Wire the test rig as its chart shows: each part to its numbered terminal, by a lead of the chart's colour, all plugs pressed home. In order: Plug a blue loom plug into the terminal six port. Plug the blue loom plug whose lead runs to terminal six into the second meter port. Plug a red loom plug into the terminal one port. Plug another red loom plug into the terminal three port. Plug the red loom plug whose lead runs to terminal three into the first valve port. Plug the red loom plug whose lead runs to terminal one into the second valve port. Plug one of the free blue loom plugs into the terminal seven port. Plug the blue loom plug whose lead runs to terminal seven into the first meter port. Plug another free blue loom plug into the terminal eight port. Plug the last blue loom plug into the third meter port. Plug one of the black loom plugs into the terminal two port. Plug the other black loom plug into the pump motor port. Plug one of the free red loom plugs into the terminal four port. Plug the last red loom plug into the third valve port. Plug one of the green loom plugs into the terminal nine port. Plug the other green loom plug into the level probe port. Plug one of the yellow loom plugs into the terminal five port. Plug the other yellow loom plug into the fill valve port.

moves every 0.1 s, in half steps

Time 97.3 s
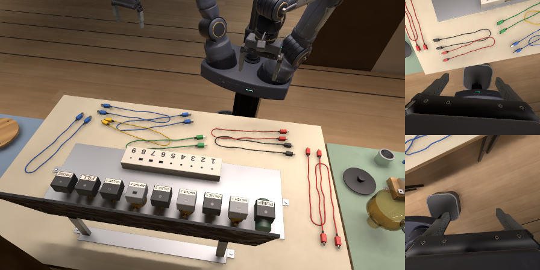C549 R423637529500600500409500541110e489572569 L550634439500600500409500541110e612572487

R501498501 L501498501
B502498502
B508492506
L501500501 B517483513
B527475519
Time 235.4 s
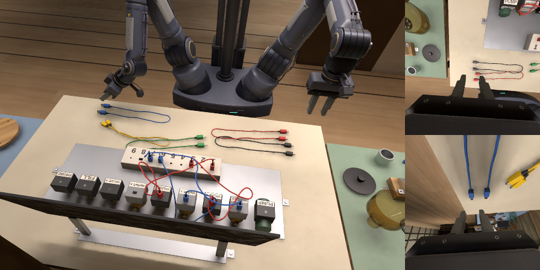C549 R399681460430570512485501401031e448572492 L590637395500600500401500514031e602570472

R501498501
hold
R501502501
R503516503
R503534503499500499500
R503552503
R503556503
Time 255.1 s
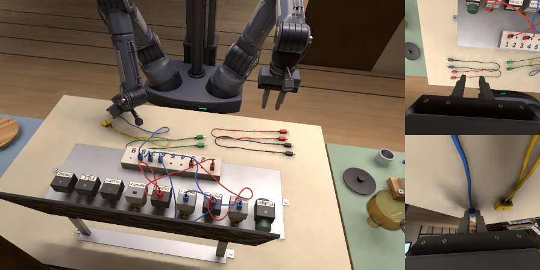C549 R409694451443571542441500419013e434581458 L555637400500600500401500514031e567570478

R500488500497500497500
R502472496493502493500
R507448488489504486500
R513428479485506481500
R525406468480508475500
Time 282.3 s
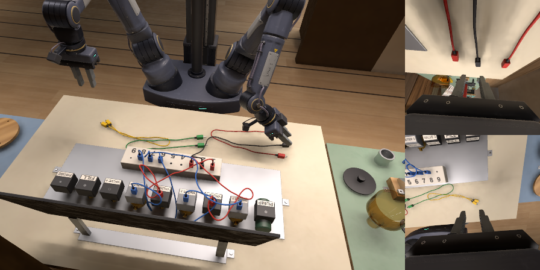C549 R408636421499600501401499514031e416571499 L586684408571570489515500599031e563578452

L512496519501498504500
L508496512
hold
L503498503500498500500
hold
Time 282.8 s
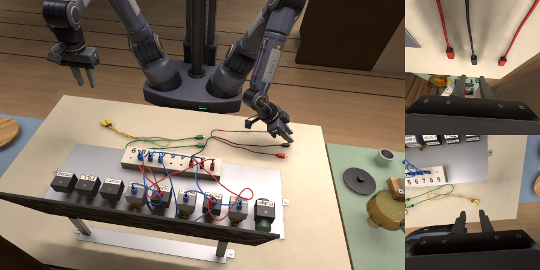C549 R408636421499600501401499514031e416571498 L587683410570571490514500599031e564577455

hold
hold
L497500503500494500500
L494500503500488500500
L494500503499484501500
L494500503499482501500
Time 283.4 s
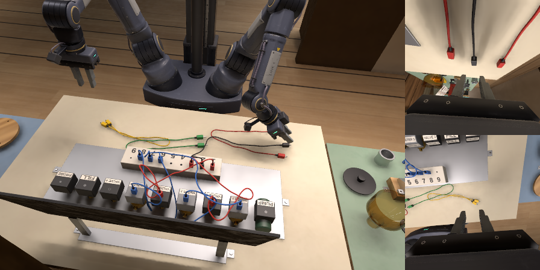C549 R408636421499600501401499514031e416571499 L587683410570571495507500600031e564577454

L496500504500484500500
L494500503500488500500
L497498503500492500500
L499498501500494500500
hold
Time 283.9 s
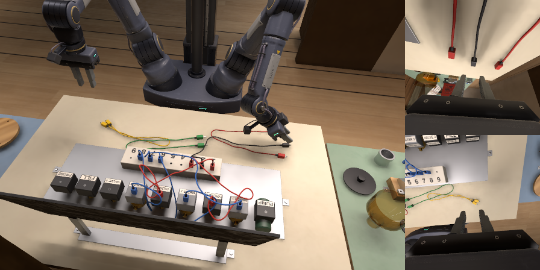C549 R408636421499600501401499514031e416571499 L586683410570571503496500600031e563578451

hold
hold
L500512503
L500526503499500499500
L500542503
L500550503
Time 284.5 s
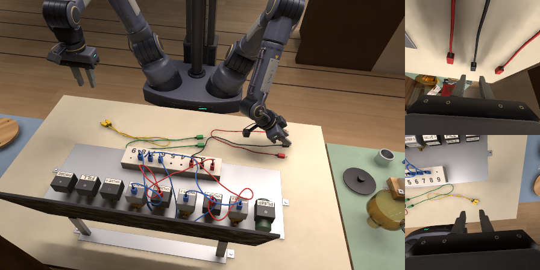C549 R408636421499600501401499514031e416571499 L586688410571571502496500600031e561581447

L501540501500498500500
L500526503
L500510500
hold
hold
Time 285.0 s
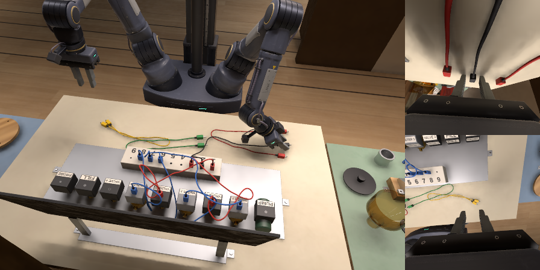C549 R408636421499600501401499514031e416571499 L586695410571571503495500600031e560584441

L500498503500500500469
hold
hold
hold
hold
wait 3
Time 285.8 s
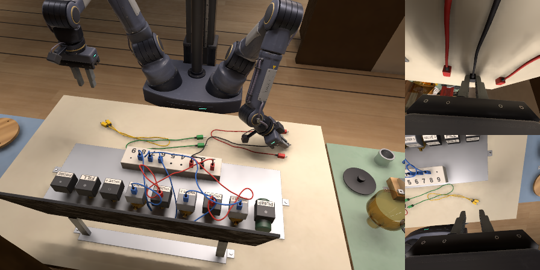C549 R408636421499600501401499514031e416571499 L586695410571570503495500600013e560584441

L499488499498498504500
L497474497498496510500
L493454490499490520500
L488436481496484528500
L480416470495478538500
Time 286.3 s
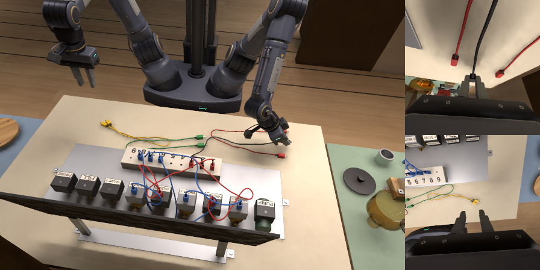C549 R408636421499600501401499514031e416571499 L585688408563577506490500600013e565579451

L472404461493472545500
L463394449488468552500
L458392441484466556500
L455396438480466555500
L453394435477464554500
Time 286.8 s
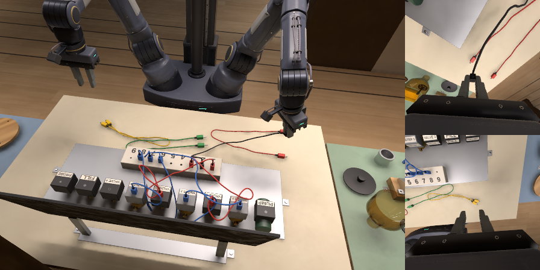C549 R408636421499600501401499514031e416571499 L576663396523597508464501593013e570575463

L452396438473464553500
L450392435469462551500
L451394436466464548500
L451396433465464547500
L450404432465466541500
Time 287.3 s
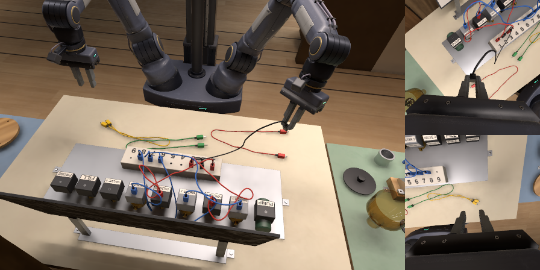C549 R408636421499600501401499514031e416571499 L562633377476595479434500575013e572574468

L444414426465466536500
L438430416467470529500
L431448406470472523500
L425470397477474516500
L423484391481476512500
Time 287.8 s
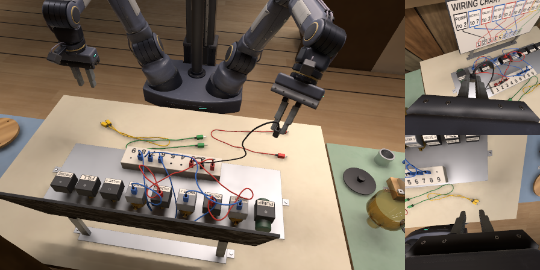C549 R408636421499600501401499514031e416571498 L548617357465579449418500557013e570575464

L423496391484478509500
L435508402484482507500
L457530425487484504500
L483558447491488503500
L512590475496494501500
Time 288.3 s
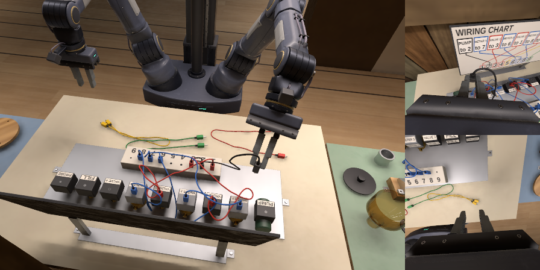C549 R407636421499600501401499514031e416571499 L532622332470569434409500541013e562580448

L534614495500498500500
L546624509501498499500
L551628513503498497500
L548624516
L546614514503500500500
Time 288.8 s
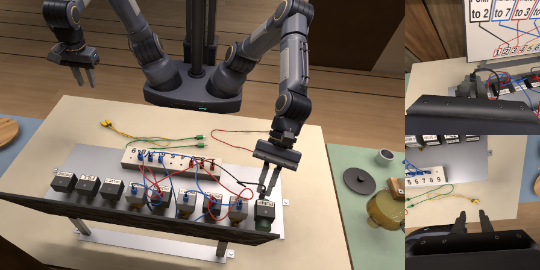C549 R408636421499600501401499514031e416571499 L543653332472570434408500540013e569585444

L539592513503500500500
L531574509
L518550508
L511528506
L506510503
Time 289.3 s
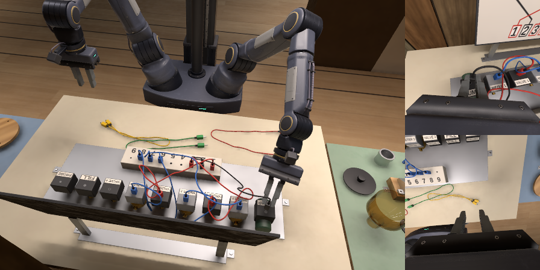C549 R408636421499600501401499514031e416571499 L550670334472571435408500540013e576591440

L503504503
L501502501
hold
hold
L500498503
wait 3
L501502501
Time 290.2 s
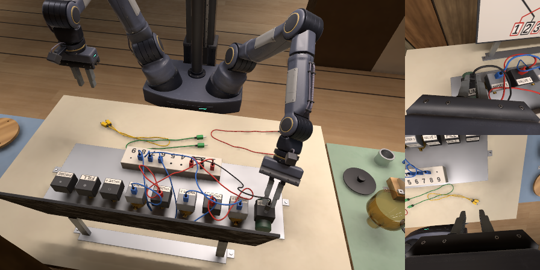C549 R408636421499600501401499514031e416571499 L550671334472571435408500540013e577592440

L501506501
L501510501
L501510501
L501510501
L501510501
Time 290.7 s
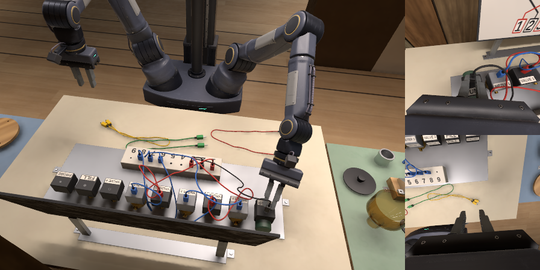C549 R408636421499600501401499514031e416571499 L551674334472571435408500540013e577593439

L499510501
L500512503501500499500
L500514503
L500516503
L501520501
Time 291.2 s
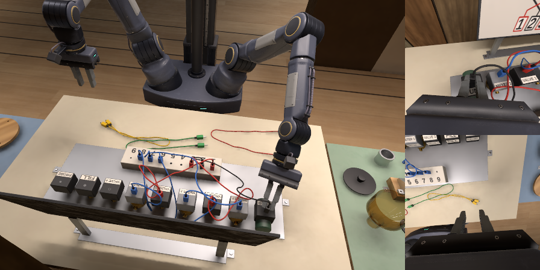C549 R408636421499600501401499514031e416571499 L551675334472570435408500540013e578594439

L501524501
L501526501
L501528501
L500528503
L501532501
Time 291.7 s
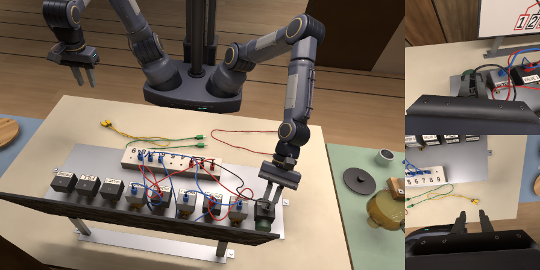C549 R407636421499600501401499514031e416570498 L551676334471570434408500540013e579595438

L501536501
L501500499500500500500
L501502501504500499500
hold
hold
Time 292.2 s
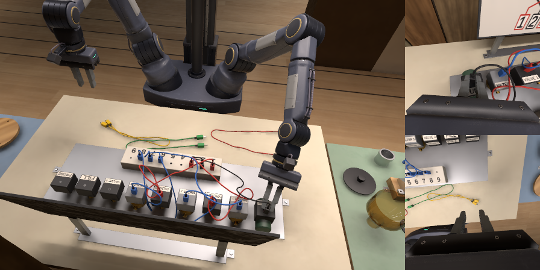C549 R408636421499600501401499514031e416571498 L550676334472570435408500540013e578594438

hold
hold
L500498503500500500500
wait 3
L500498503500500500518
hold
hold
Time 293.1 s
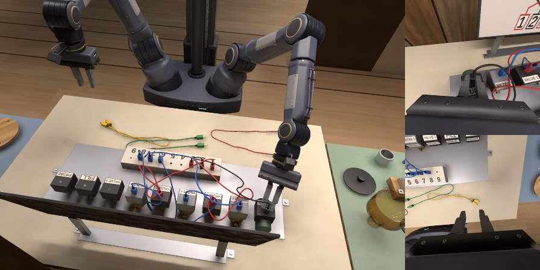C549 R408636421499600501401499514031e416571499 L550676334472570434408500540013e579594438

hold
hold
hold
hold
L504490507504500499500
L507478516510502496500
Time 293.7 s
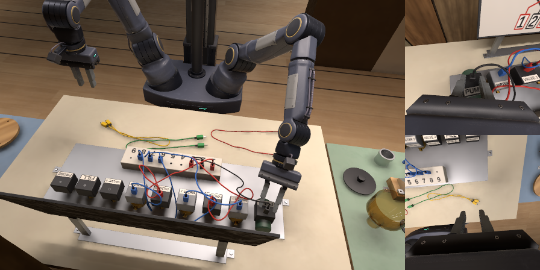C549 R408636421499600501401499514031e416571499 L551676334472571435408500540031e578594439

L511462526517508492500
L514448536524514488500
L520446547533522483500
L525450556539530477500
L529466563542536472500
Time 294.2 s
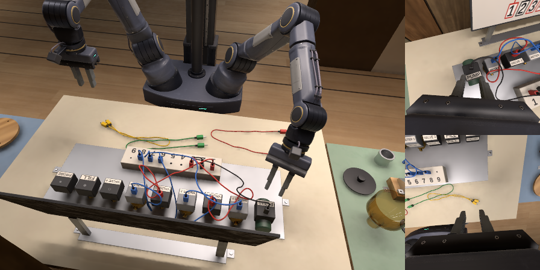C549 R408636421499600501401499514031e416571499 L555665344474587458415500553031e573588443

L531480565542540469500
L529490569541544464500
L529494569538546462500
L529494569535546459500
L532494569533546456500
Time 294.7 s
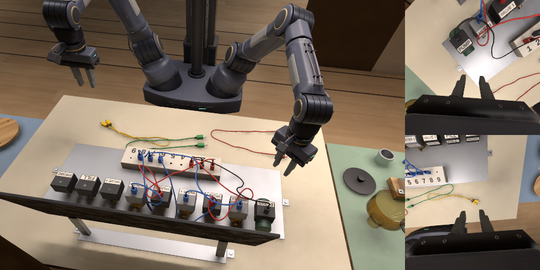C549 R408636421499600501401499514031e416571499 L563661360495600497441500581031e568588440

L530496570528544454500
L529496569523544454500
L529494569520546451500
L528494567517546448500
L526502566513544449500
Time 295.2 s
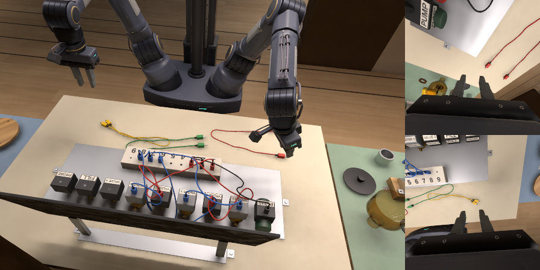C549 R408636421499600501401499514031e416571499 L570660377539592510477500597031e561582445

L525512564507542452500
L523536563504540455500
L521560560503534459500
L520578553500528465500
L516582543498522474500
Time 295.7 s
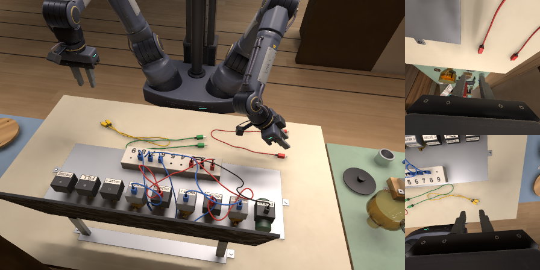C549 R408636421499600501401499514031e416571499 L576671392571570495509499600031e557578449

L510566531498514483500
L506546521499508490500
L502522511499504496500
L501512507500502497500
L501504504
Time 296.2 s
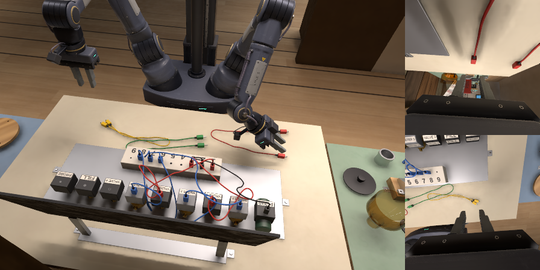C549 R408636421499600501401499514031e416571499 L578682397577563488517499599031e554581444

hold
L501500501
hold
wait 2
L501512501499502501500
L503526503
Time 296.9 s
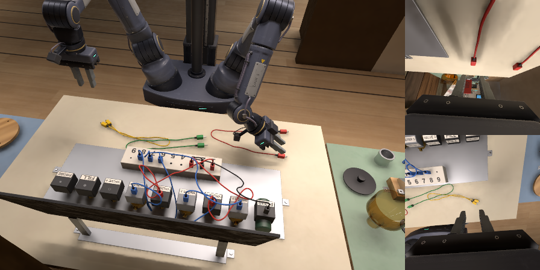C549 R408636421499600501401499514031e416571499 L578684397577563487517499598031e554581443

L504544502497504500500
L503552500
L503544500
L501526501
L501512501
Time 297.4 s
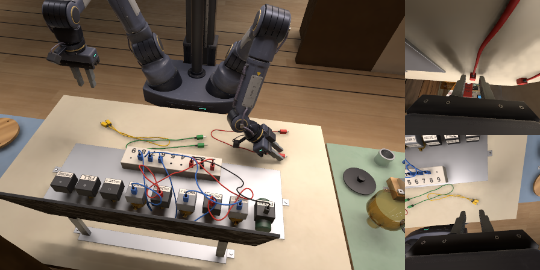C549 R408636421499600501401499514031e416571499 L578694397577563485519500598031e551587436

hold
hold
L500498503500500500469
hold
hold
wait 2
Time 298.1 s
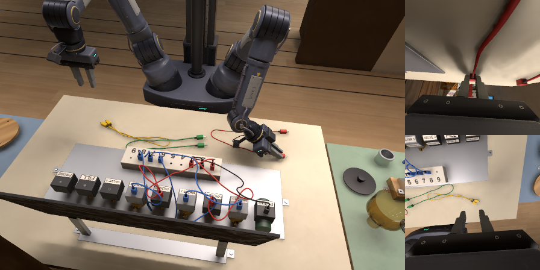C549 R408636421499600501401499514031e416571499 L578694397577563485519500598013e551587435

hold
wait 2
L499488501501498504500
L496474504501492510500
L487456509501484516500
L477446516502474523500
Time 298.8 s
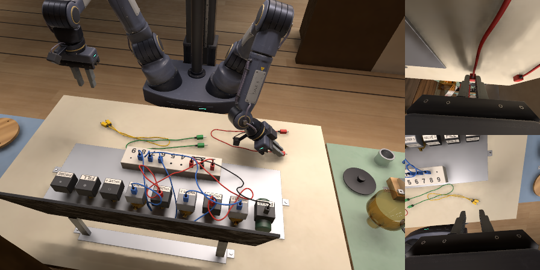C549 R408636421499600501401499514031e416571499 L577690398573567490513500599013e554584440

L460440524500464533500
L447444531500456538500
L432452539497452541500
L421460544493446542500
L416464548489444544500
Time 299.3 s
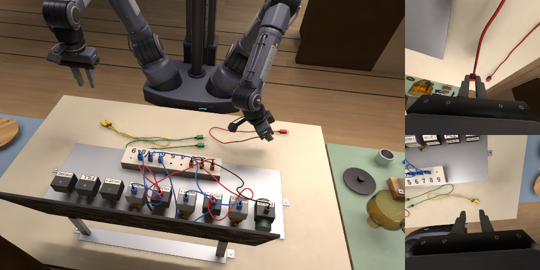C549 R408636421499600501401499514031e416571499 L565678405551586510480501598013e561576455

L417468545485446542500
L414472543482444539500
L410476535478444537500
L406484520475444535500
L402490504471446533500
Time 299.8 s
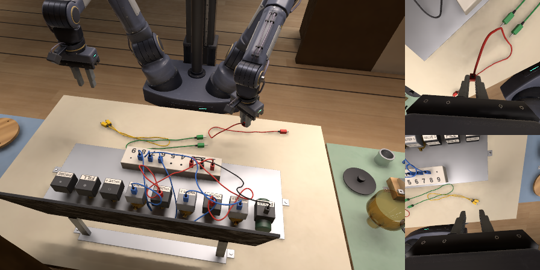C549 R408636421499600501401499514031e416571498 L540670414510599507432501574013e566572470

L399494480469450529500
L395494458467454526500
L393492439465460524500
L391492424461466523500
L385490413458468520500
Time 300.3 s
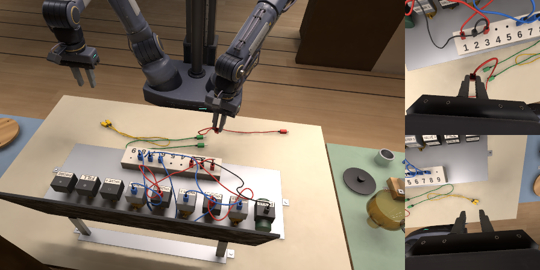C549 R408636421499600501401499514031e416571498 L516669404491598481410500545013e562571468

L388492413460470516500
L395502420460470513500
L410514431461474512500
L430528445467480509500
L452536463474486505500
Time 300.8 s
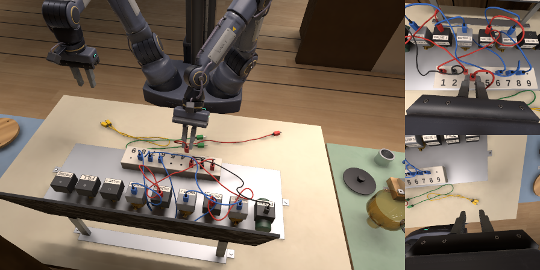C549 R407636421499600501401499514031e416571499 L489671383489583446402500519013e538572458

L472532479481490504500
L489522491
L500514497494498500500
L503510500
hold
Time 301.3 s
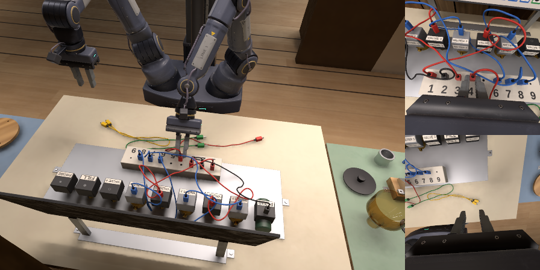C549 R407636421499600501401499514031e416571499 L485677380491578438401500514013e524574459

L501502501
hold
hold
hold
L503502500
L501506499
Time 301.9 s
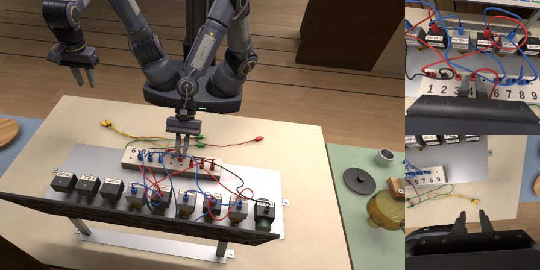C549 R407636421499600501401499514031e416571499 L485677380491578438401500514013e523575459

L503510497
L503510497
L503510500
L501510501
L501510501
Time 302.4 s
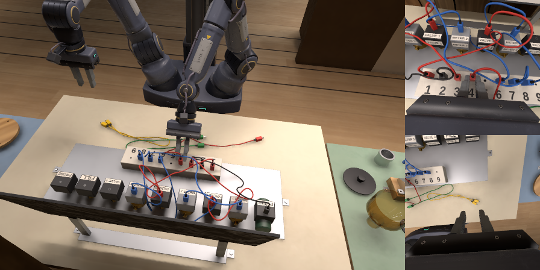C549 R407636421499600501401499514031e416571499 L485680379491578438401500514013e520576458

L501510501
L501514501e487506495
L501514501
L501518501
L501520501
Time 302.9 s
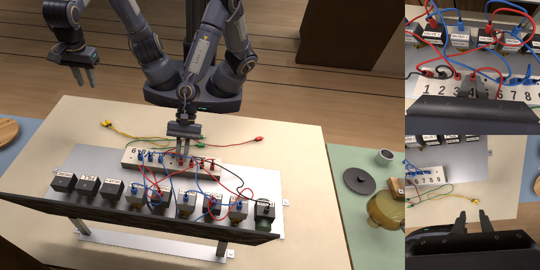C549 R407636421499600501401499514031e416570498 L485682379491577437401500514013e517576459

L500524500
L501520501
L500526500
L500530500
L501500499503500500500
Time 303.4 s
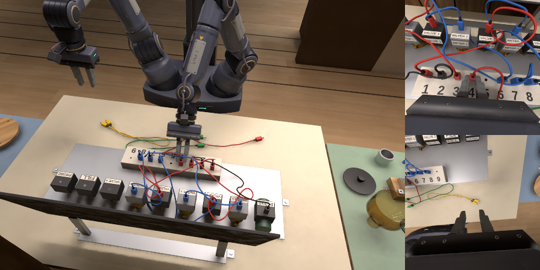C549 R408636422499600500401499514031e416570498 L485683379491576436401500514013e513577460

hold
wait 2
L500500500
hold
L501498501
hold
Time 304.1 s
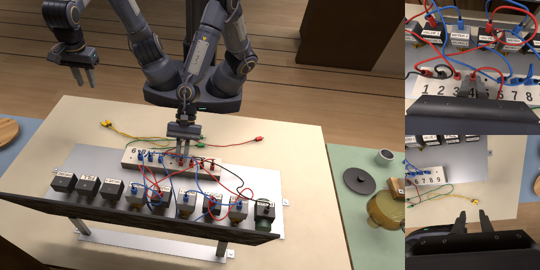C549 R407636421499600501401499514031e416571498 L485683379491577437401500514013e516577459

hold
hold
L501498501500500500518
hold
hold
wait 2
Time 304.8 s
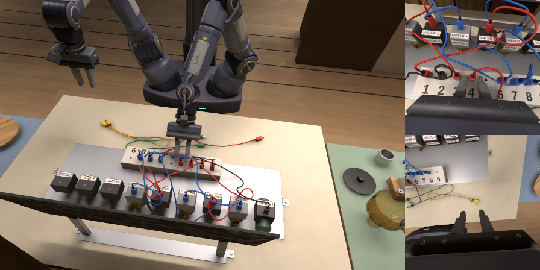C549 R407636421499600501401499514031e416571499 L485683379491577437401500514022e516577459

hold
R504500502 L503498503
R516502502503502500500 L504488507503500500500
R532508502504506499500 L508474514507500499500
R558514500507512499500 L523454522513498499500
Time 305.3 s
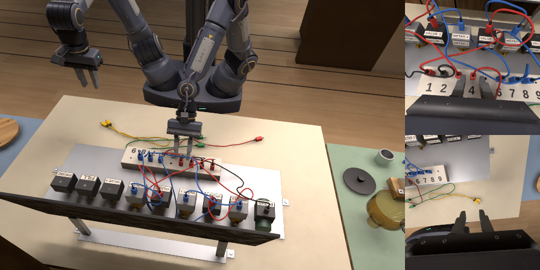C549 R411637421499600503401499517031e417570498 L486679381492579440401500514031e522575458

R582520500510516499500 L542436530516498499500
R606526499513520496500 L564422536517496498500
R622532501514522495500 L584418539517494498500
R627534498516524493500 L598422540518492499500
R630534498517524492500 L609432540518492499500
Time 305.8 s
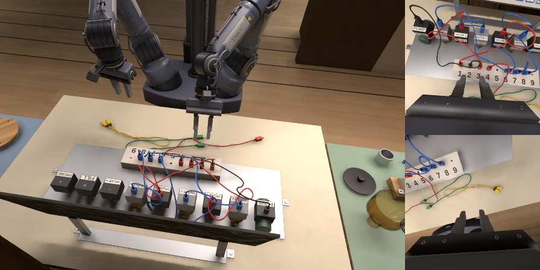C549 R440645421504599515406499535031e421570489 L505660390495587452400499509031e551570467

R627534498517526492500 L616448539520490498500
R627534498514526492500 L622458542520488498500
R625534498514524492500 L622466542520486498500
R627534498514524489500 L626470544520486498500
R627534498514526489500 L630474542520486498500
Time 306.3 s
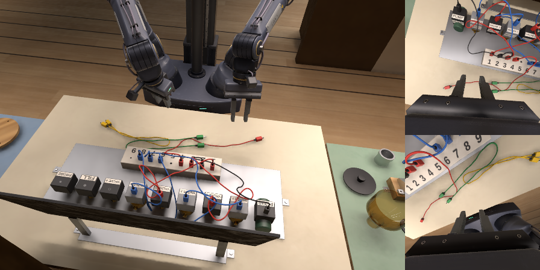C549 R469653420514596526415498553031e432573474 L533651399500594465400499500031e570570484

R626534497513526488500 L629474544520486501500
R626534497512524486500 L626476544520486501500
R625534495512524486500 L626474544520486501500
R626534497512526486500 L630474542520484501500
R623534497510526485500 L627474542520484501500
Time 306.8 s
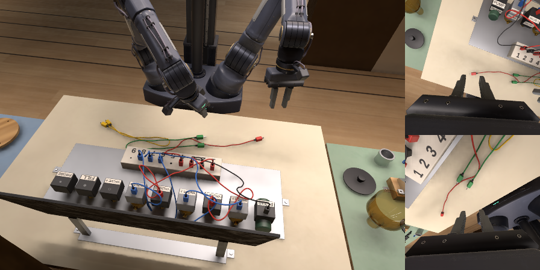C549 R505663419532589533430498572031e445578461 L568644411501599483401499487031e576573497

R623534497509526486500 L627474542520486501500
R622534495509526486500 L622474542520488501500
R623532494508526485500 L611478539517488501500
R623534494508526482500 L594482533514488500500
R620536497508526482500 L570486525511492500500
